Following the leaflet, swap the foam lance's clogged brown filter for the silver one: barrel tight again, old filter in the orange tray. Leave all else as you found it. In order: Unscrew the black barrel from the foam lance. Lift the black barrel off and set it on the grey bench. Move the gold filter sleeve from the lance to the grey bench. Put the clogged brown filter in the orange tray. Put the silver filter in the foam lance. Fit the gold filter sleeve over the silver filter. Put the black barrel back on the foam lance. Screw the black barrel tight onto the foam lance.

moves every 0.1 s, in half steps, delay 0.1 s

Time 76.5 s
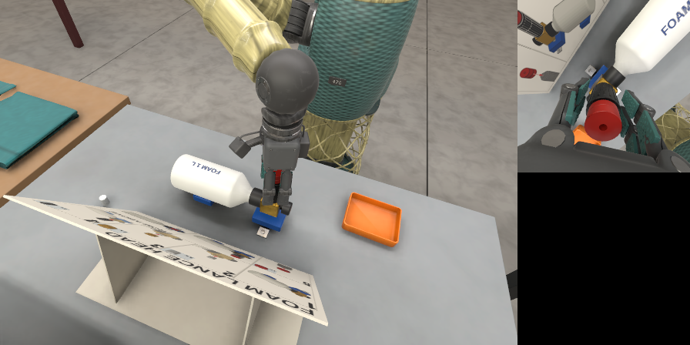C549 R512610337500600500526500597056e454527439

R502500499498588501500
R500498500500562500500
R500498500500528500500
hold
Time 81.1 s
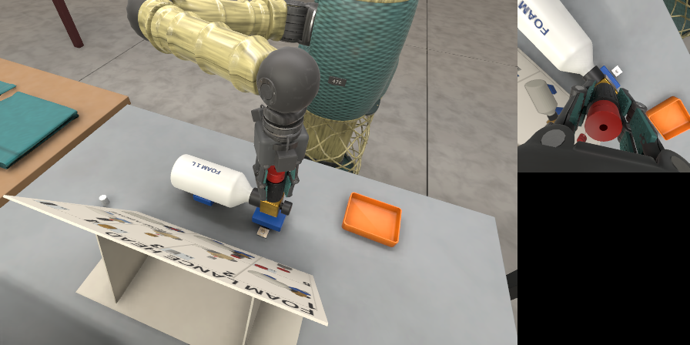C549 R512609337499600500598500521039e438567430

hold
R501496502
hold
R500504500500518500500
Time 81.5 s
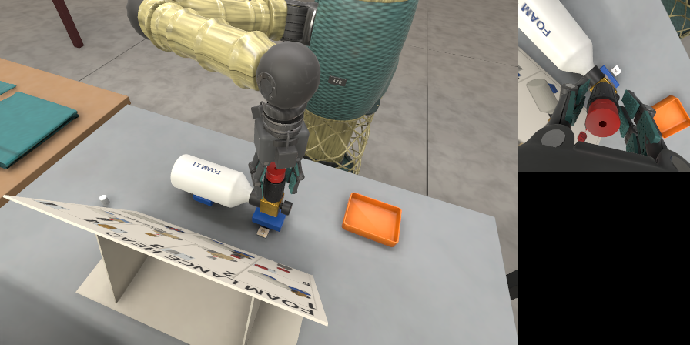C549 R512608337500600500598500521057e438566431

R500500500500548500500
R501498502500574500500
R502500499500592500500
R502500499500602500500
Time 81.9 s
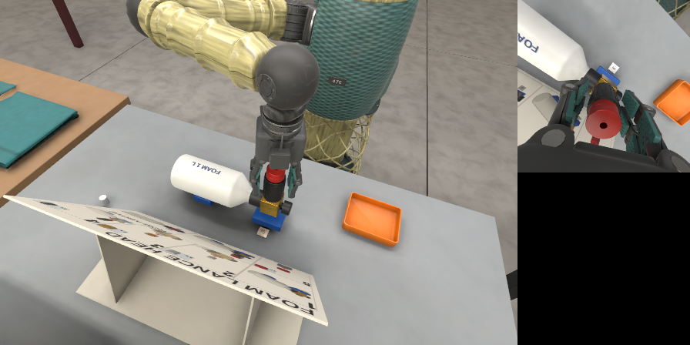C549 R512608338500600500598500480057e439563431

R500500500500606500500e504482505
R501500502500606500500
R500500500499604498500
R500500500499604498500
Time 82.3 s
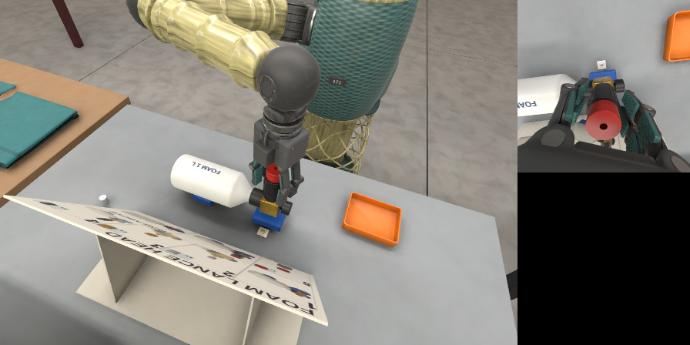C549 R512609337499600500555500416057e440559433

R501500502502606499500e504482505
R503498500502606499500
R502500499500604500500
R500498500500604500500
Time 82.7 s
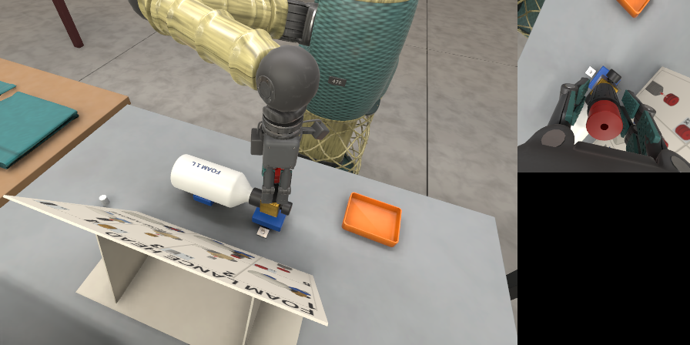C549 R512609337500600500479500402057e441554434

R498500501500606500500
R500500500500606500500e506476508
R501500502500604500500
R500500500500604500500
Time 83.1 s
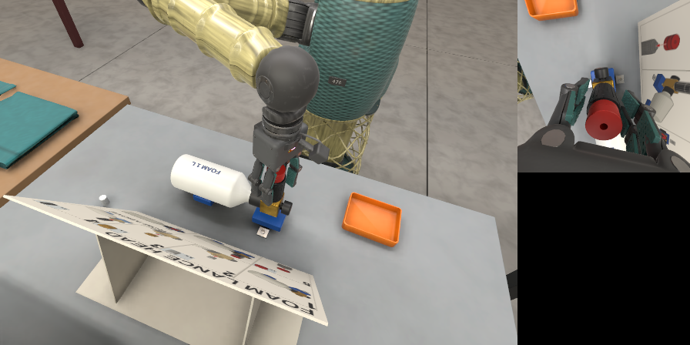C549 R512609338500600501416500446057e443548435

R502498499500604500500
R502500499500606500500e511474507
R501500502498604501500
R501500502500604500500
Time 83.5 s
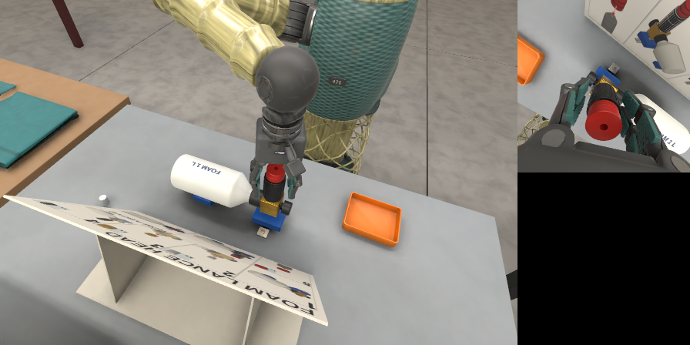C549 R512609337500600500405500531057e445542437

R502498499499606498500
R500500500500606500500
R500500500500606500500e518468506
R500498500500608500500
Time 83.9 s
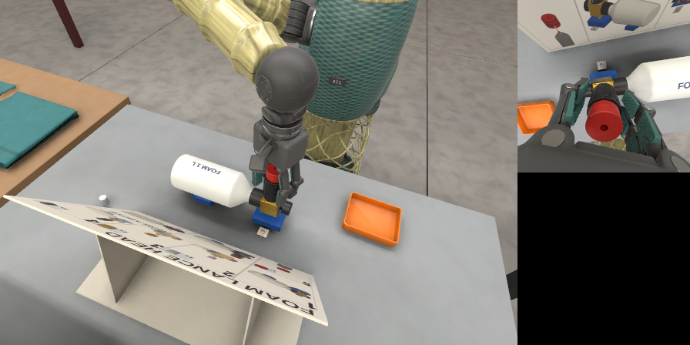C549 R512609337500600500456500590057e449534438

R501500502500610500500
R500498500500610500500
R500500500500602500500
R502500499500588500500e523470507
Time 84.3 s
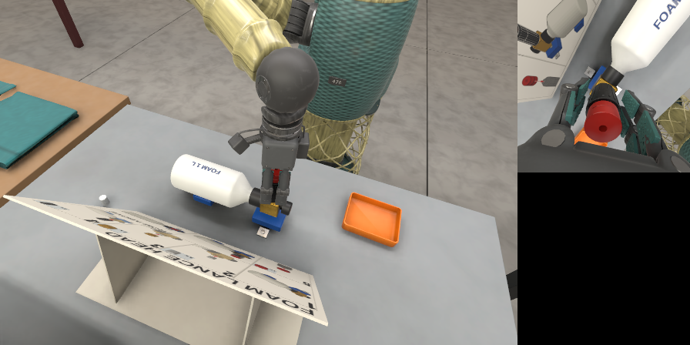C549 R512609337500600500534500594057e455525440

R501500502500562500500
R500500500500528500500
hold
hold
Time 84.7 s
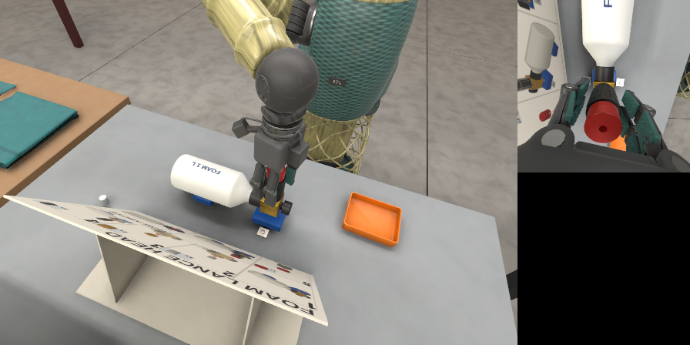C549 R512609337500600500559500581057e457523440

R501498502500500500460
R501498502500500500460
R500500500500500500460
R500500500500500500461
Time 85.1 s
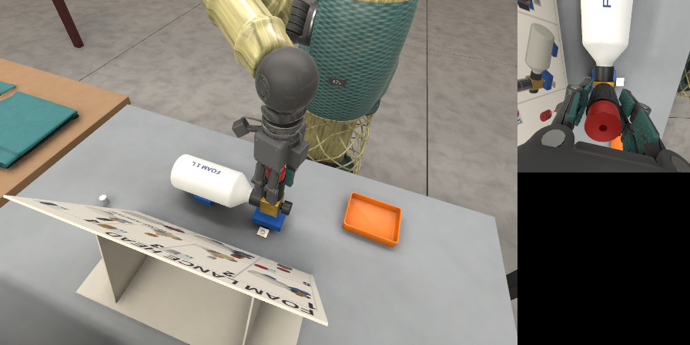C549 R512609337500600500559500580038e457523440

hold
hold
R501500502500482500500
R501500502500452500500
R501500502500424500500
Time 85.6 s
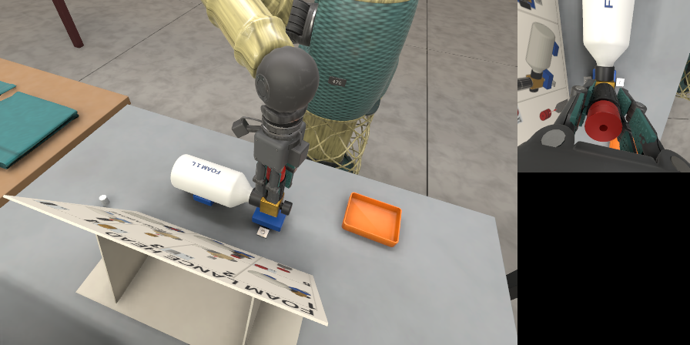C549 R512609337500600500551500586038e456524440

R501500502500402500500
R503500500500392500500
R503500500500388500500
R501498502498390501500
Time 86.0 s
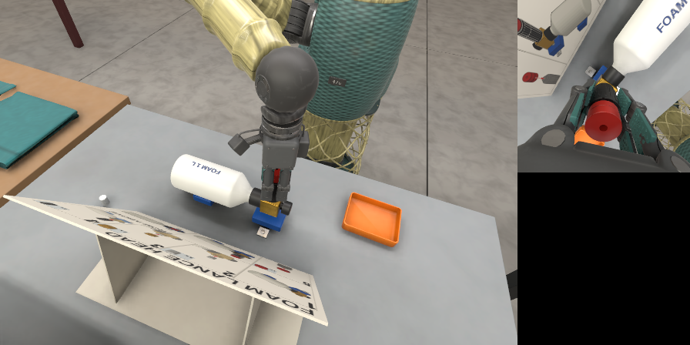C549 R512609337500600500481500598038e450532439

R501498502498392501500e475542492
R501498502498394501500
R501498502498394501500
R501498502498394501500
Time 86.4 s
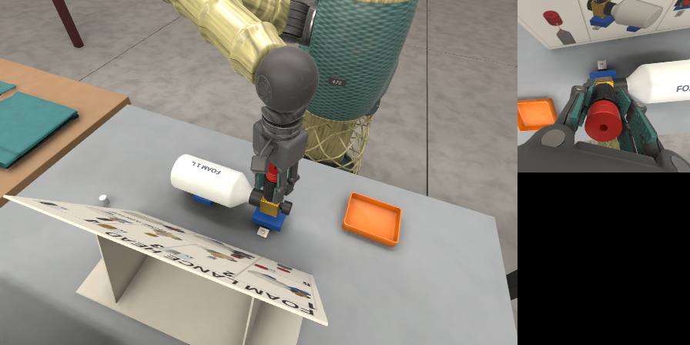C549 R512609337500600500416500554038e446540437

R501498502498394501500
R501498502498394501500
R501496502498394501500
R501496502498394501500e487532493
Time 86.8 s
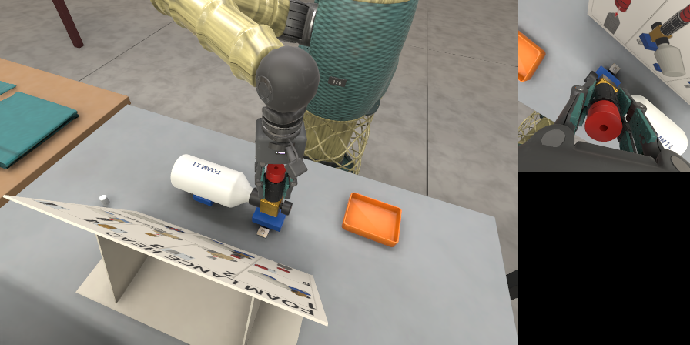C549 R512609337500600501405500469038e443547435

R501496502498394501500
R501496502498394501500
R501496502498396501500
R501496502498396501500
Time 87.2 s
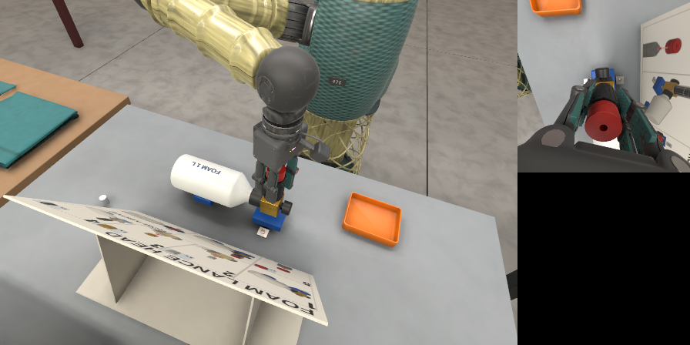C549 R512609337500600501455501411038e441553434

R501496502499394498500
R501494502499394498500e491530495
R501494502499394498500
R501494502499394498500
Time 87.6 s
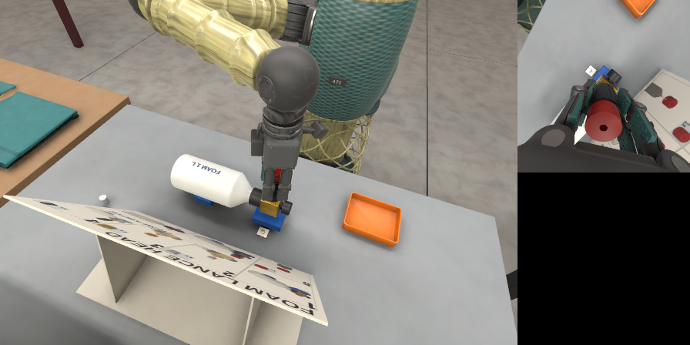C549 R512609337500600501523501403038e440558432

R501494502499394498500
R501494502500394500500
R501494502500396500500
R501494502499396498500e495522497
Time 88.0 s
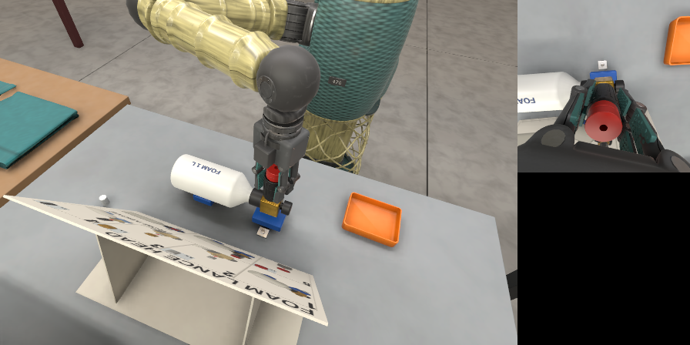C549 R512609337500600500585501448038e439562432

R501492502500400500500
R501492502500412500500
R501492502500438500500
R501494502500472500500
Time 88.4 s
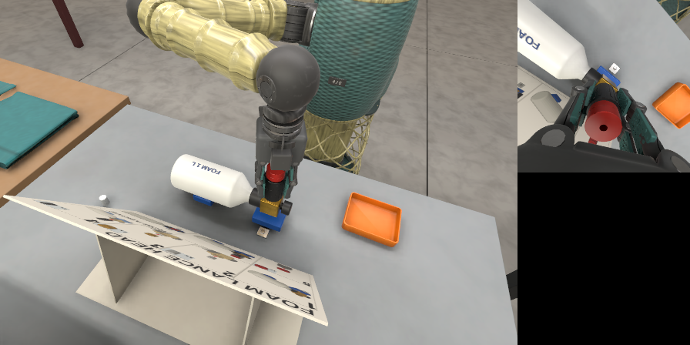C549 R512608337500600500599500514038e439566431

hold
hold
R501494502500500500519
hold
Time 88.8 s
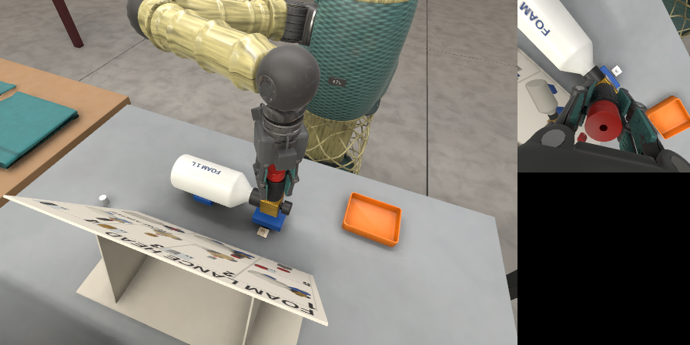C549 R512608337500600500598500521038e438566431

hold
hold
R502502499500506500500
R502500499500532500500e500502500
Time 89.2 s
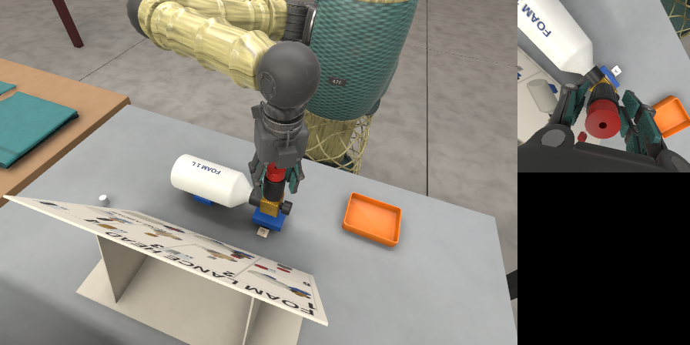C549 R512608338500600500598500520057e439565431

R500498500500562500500
R500500500500584500500
R501500502500598500500
R501500502500604500500
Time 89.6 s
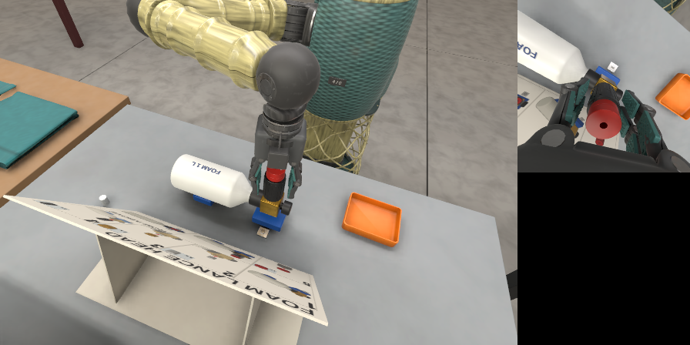C549 R512608337500600500596500471057e439563431

R500500500500606500500e501486504
R502500499499606498500
R502500499499606498500
R500500500500604500500
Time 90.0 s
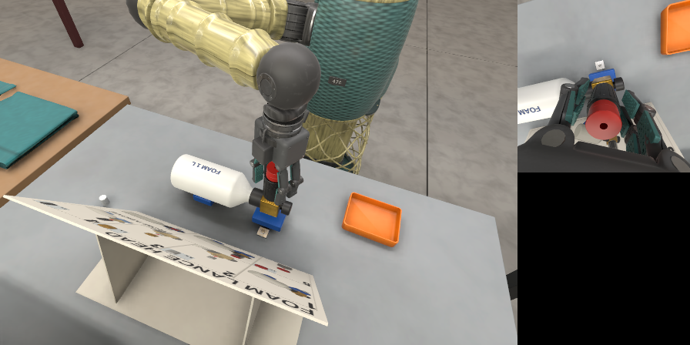C549 R512608337500600500546500411057e440559433

R501498502500604500500
R501500502500606500500
R500500500500606500500e505480506
R500498500499604498500
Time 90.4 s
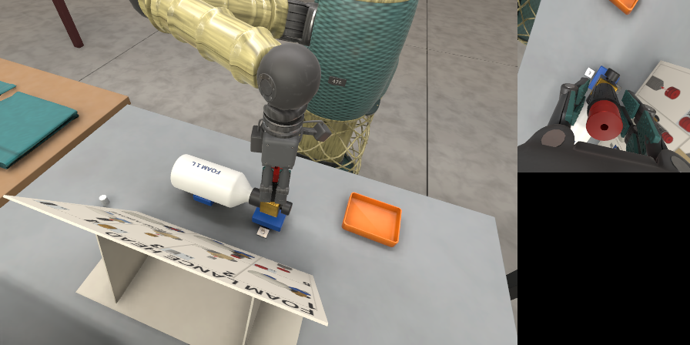C549 R512608338500600500469500405057e441553434

R500500500499604498500
R500498500500606500500
R503500500502604499500
R500500500500604500500
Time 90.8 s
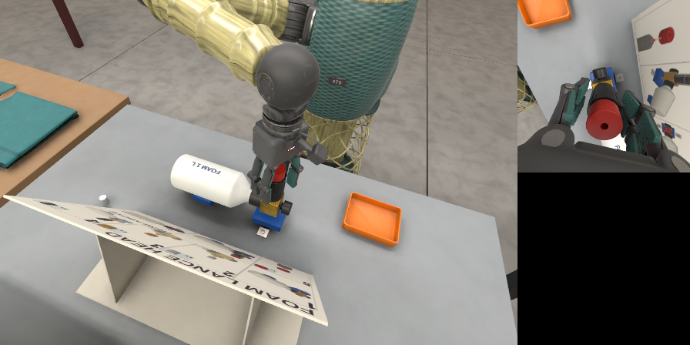C549 R512608337500600500411500455057e443547435

R500500500500606500500e508476507
R500498500500606500500
R502502499500604500500
R501500502500604500500
